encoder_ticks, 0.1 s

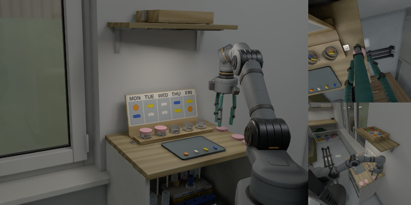R joints 81 -10 42 55 -30 99 -87, 228 -586 841, 0 0 -100, -27 -96 0, 60. Torso joints 565. Base. Camera 183 742 1253, 26 -93 -25, -96 -27 2
2974,1936,2529,2676,1703,3177,1062,60,565,0,0,2048

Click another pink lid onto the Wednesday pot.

2975,1933,2529,2695,1714,3151,1076,60,565,0,0,2048
